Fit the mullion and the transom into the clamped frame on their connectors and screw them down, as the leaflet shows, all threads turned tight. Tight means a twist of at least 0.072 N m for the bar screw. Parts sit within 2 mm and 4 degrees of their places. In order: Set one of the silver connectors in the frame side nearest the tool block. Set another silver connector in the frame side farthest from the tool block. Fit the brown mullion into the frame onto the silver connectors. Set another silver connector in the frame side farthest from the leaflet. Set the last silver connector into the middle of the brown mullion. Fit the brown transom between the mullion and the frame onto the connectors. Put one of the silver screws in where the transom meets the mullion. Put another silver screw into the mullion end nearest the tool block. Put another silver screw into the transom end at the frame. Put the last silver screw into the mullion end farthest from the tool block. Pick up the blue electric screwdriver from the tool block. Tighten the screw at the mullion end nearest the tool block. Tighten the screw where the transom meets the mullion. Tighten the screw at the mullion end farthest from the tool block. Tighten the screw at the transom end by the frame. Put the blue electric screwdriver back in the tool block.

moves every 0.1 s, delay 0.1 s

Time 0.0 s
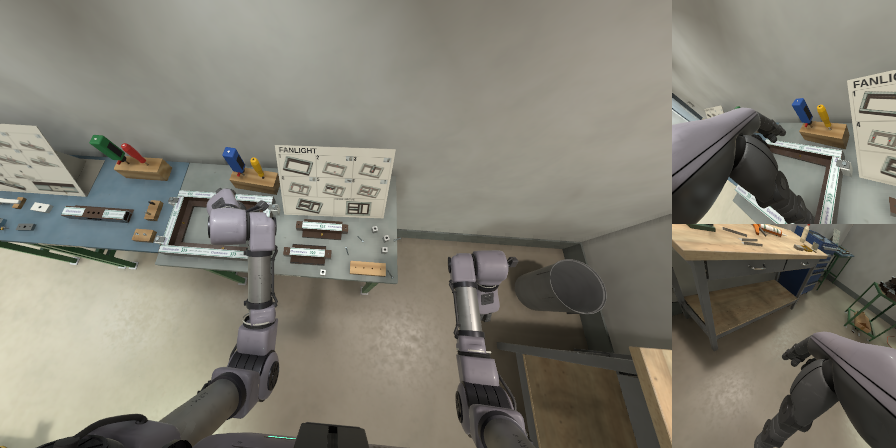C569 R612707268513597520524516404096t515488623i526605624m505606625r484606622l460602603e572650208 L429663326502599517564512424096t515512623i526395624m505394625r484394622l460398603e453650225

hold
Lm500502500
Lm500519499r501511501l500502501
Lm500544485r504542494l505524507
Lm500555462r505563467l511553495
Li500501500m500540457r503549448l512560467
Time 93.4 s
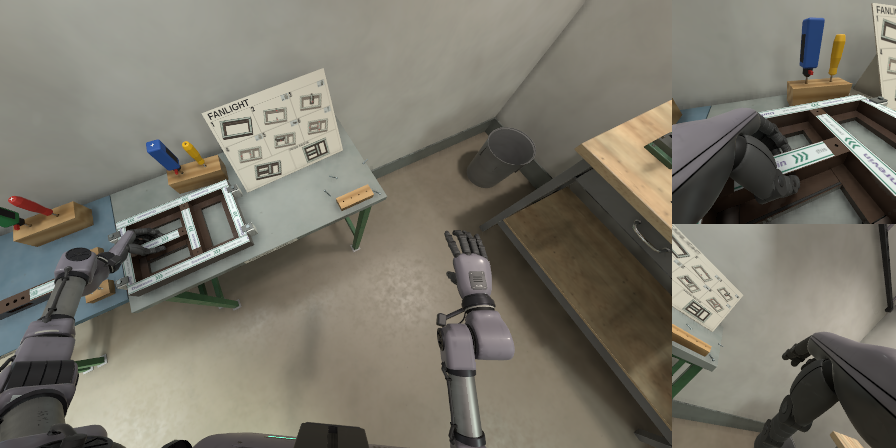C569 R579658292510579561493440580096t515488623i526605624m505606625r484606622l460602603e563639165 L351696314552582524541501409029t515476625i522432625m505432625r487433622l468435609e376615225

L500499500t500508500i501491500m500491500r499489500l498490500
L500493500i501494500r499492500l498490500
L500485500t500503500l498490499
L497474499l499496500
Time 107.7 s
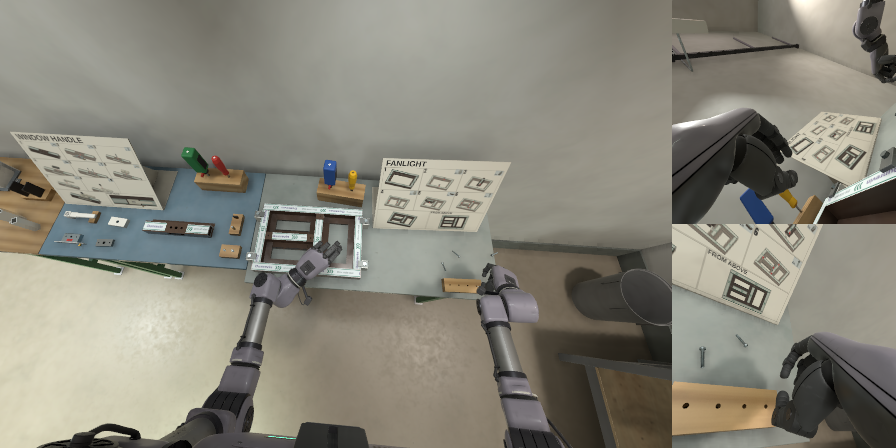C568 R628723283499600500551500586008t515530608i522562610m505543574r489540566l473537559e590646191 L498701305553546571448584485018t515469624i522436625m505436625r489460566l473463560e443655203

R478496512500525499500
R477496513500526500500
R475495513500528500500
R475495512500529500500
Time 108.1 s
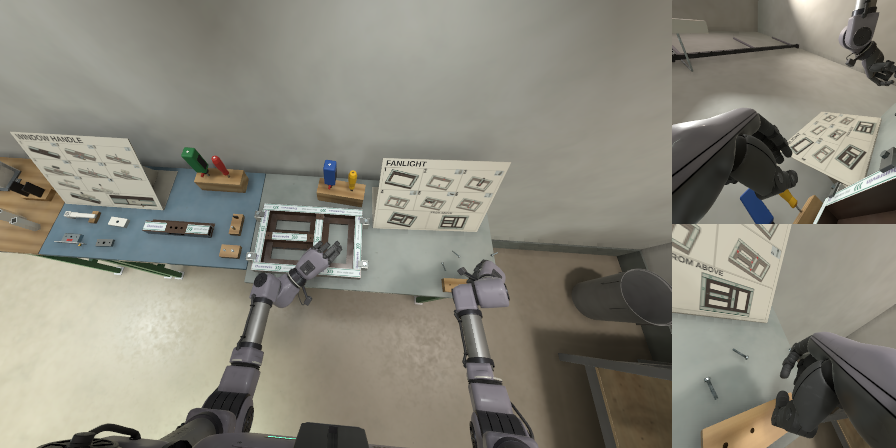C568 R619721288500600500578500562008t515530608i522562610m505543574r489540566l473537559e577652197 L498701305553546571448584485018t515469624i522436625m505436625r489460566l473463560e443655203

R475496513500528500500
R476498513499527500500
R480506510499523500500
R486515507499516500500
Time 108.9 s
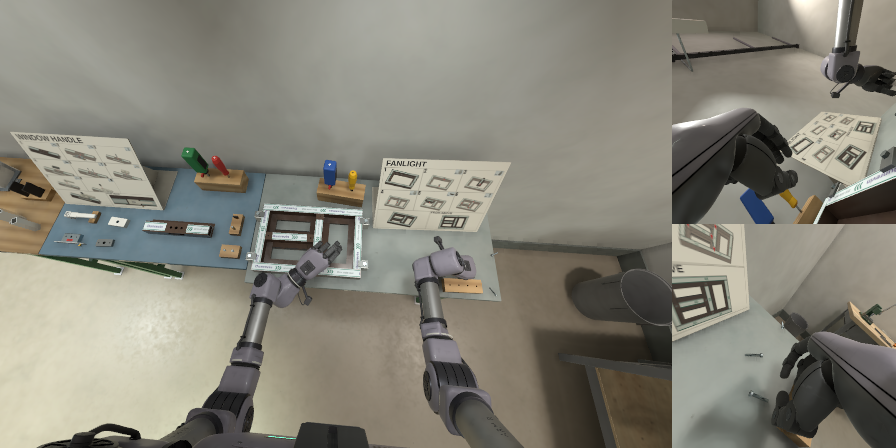C568 R604727295500600500600500509008t515530608i522562610m505543574r489540566l473537559e559654218 L498701305553546571448584485018t515469624i522436625m505436625r489460566l473463560e443655203

hold
hold
R500506500
R500512500
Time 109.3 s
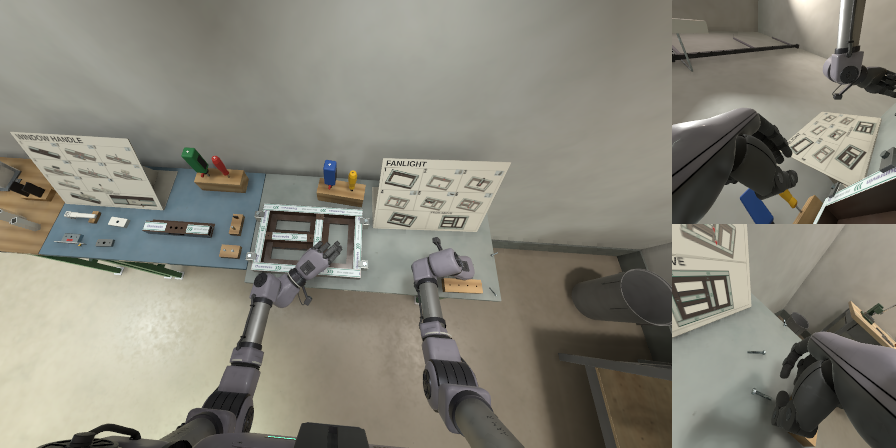C568 R604729295500600500600500510008t515530608i522562610m505543574r489540566l473537559e559654218 L498701305553546571448584485018t515469624i522436625m505436625r489460566l473463560e443655203

R500516501
R500517501
R499516501
R499513500
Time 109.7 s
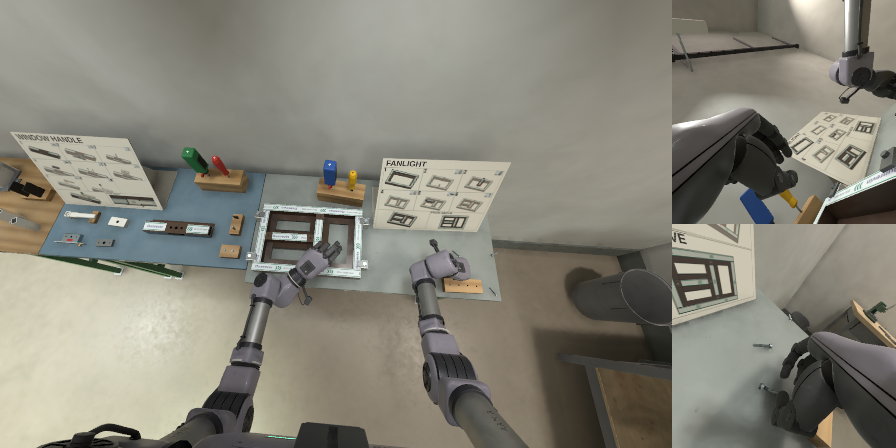C568 R604736296500600500600500510008t515530608i522562610m505543574r489540566l473537559e559653221 L498701305553546571448584485018t515469624i522436625m505436625r489460566l473463560e443655203

R500508500
R501507500
hold
R500501500
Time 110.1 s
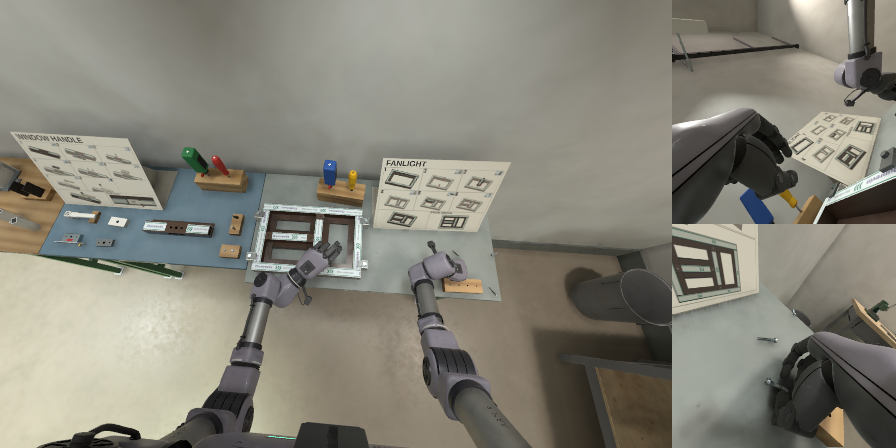C568 R604740296500600500600500510008t515530608i522562610m505543574r489540566l473537559e559652224 L498701305553546571448584485018t515469624i522436625m505436625r489460566l473463560e443655203

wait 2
Rt500502500i500498500
Rt500506500i499495500
Rt500505500
Ri499495500
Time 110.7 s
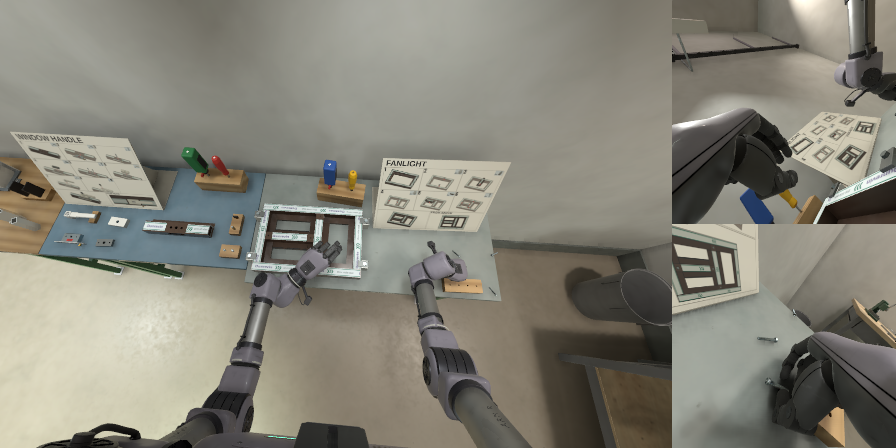C568 R604740296500600500600500510002t515534608i522559610m505543574r489540566l473537559e559652224 L498701305553546571448584485018t515469624i522436625m505436625r489460566l473463560e443655203

Rt500502500i499495500
Rt500502500i499495500
Rt500503500i499495500
Rt500504500i500496500
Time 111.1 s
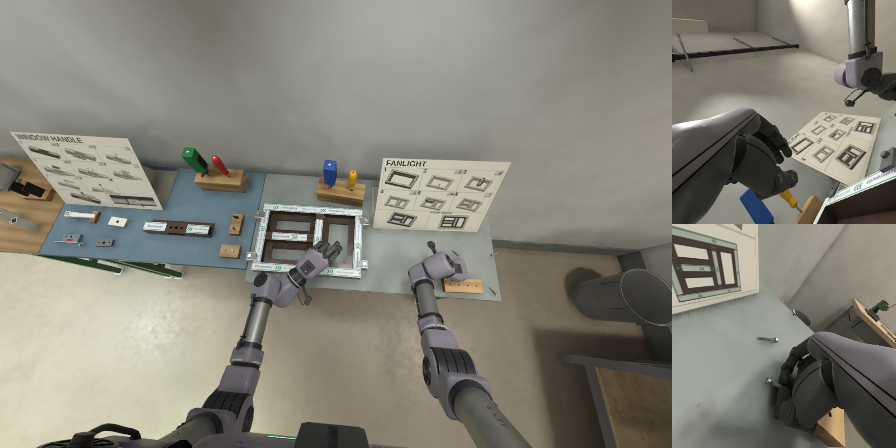C568 R604740296500600500600500510000t515537608i521553610m505543574r489540566l473537559e559652224 L498701305553546571448584485018t515469624i522436625m505436625r489460566l473463560e443655203

Rt500504500
Rt500501499i500498498
Rt501503498i500496497m500500497r500500497l500500498
hold
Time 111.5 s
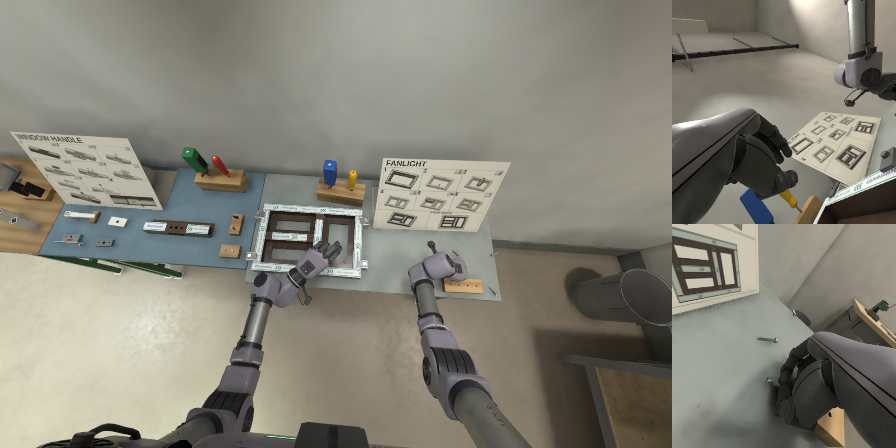C568 R604739296500600500600500510000t515538608i521551610m505543574r489540566l473537559e559652224 L498701305553546571448584485018t515469624i522436625m505436625r489460566l473463560e443655203

Rt501504498i500495498m500500497r500500497l500500497
Rm500500497r500500497
R500497500m500500497r500500497l500500498
R500492500m500500497r500500497l500500498
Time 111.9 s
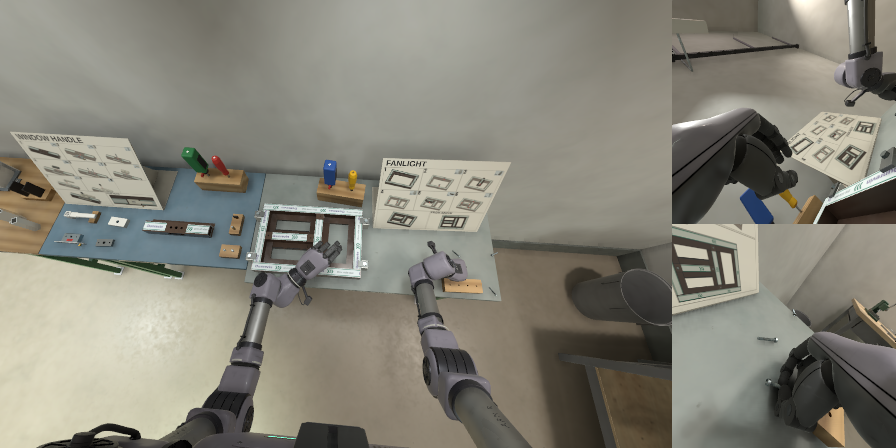C568 R604739296500600500600500510000t515538608i521550610m505543570r489540562l473537556e559652224 L498701305553546571448584485018t515469624i522436625m505436625r489460566l473463560e443655203

R500476499
R500460499m500500497r500501498l500501498
R497455501500498502500
R491457503499495505500
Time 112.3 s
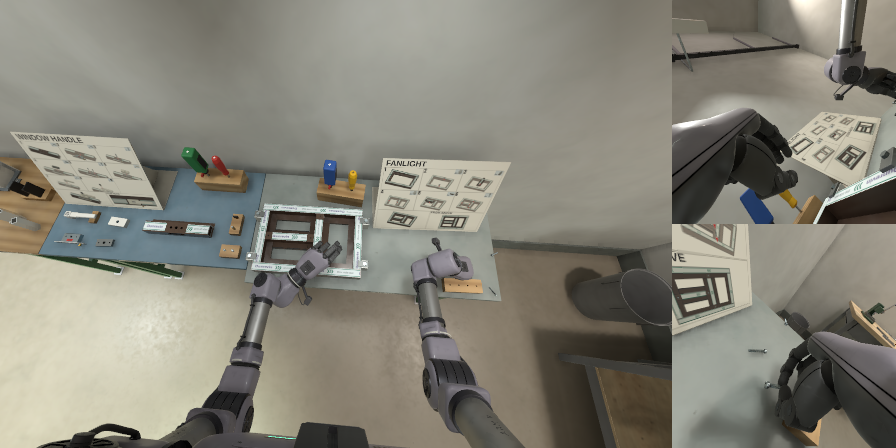C568 R604727295500600500599500510000t515538608i521550610m505543566r488541559l473538554e559654218 L498701305553546571448584485018t515469624i522436625m505436625r489460566l473463560e443655203

R483473505497489511500m500501498r500501499l500501499
R475487507495483517500
R471494509494480520500
R469497510495479520500
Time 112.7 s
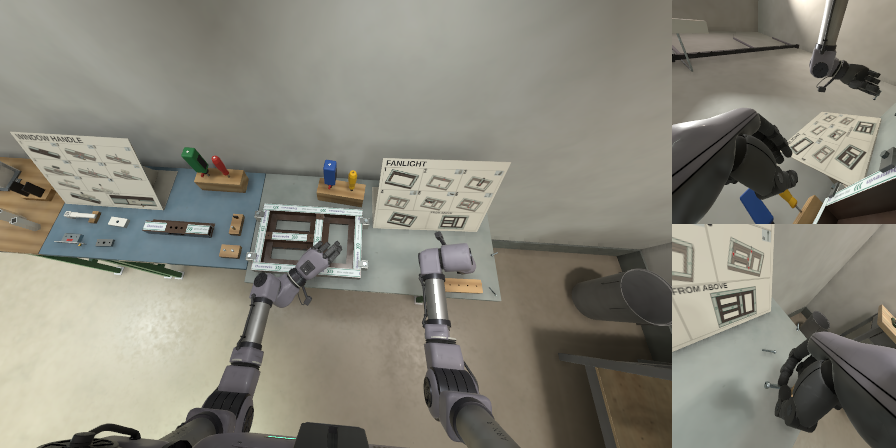C568 R595716297481598494594520528000t515538608i521550610m505544564r488542558l472539553e559654214 L498701305553546571448584485018t515469624i522436625m505436625r489460566l473463560e443655203

R468497510499478520500
R468497509503478519500
R466498509504477520500
R466498509505478519500
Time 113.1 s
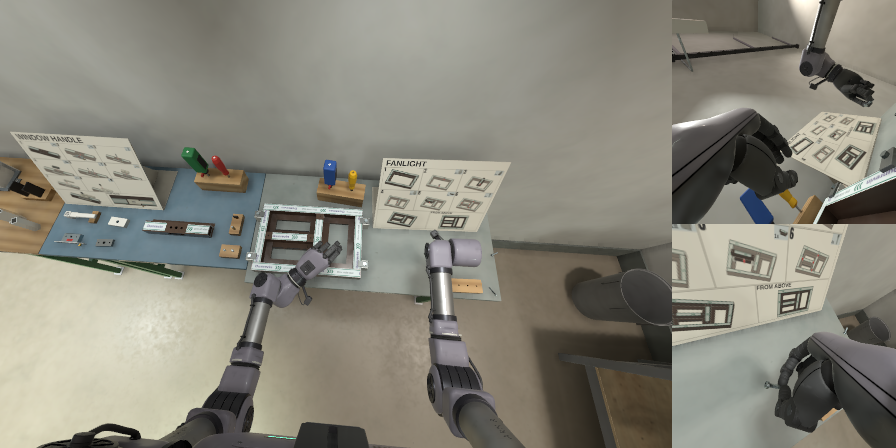C568 R579715301458589483570544556000t515538608i521550610m505544564r488542558l472539552e561654216 L498701305553546571448584485018t515469624i522436625m505436625r489460566l473463560e443655203

R465497509509479518500
R464497508512480518500
R462498508514480518500
R462497509516481517500
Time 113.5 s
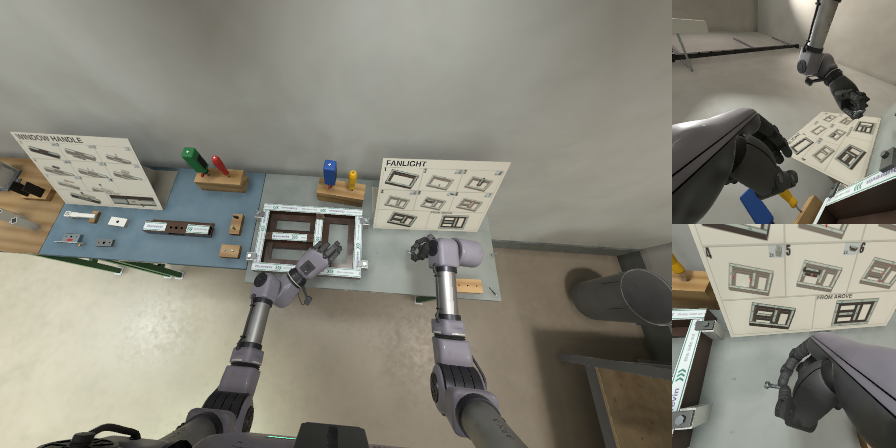C568 R563714304442579478535549580000t515538608i521550610m505544564r488542558l472539552e562654216 L498701305553546571448584485018t515469624i522436625m505436625r489460566l473463560e443655203

R461497509519484515500
R460498508521486514500
R459498507522488514500
R459498507524490513500
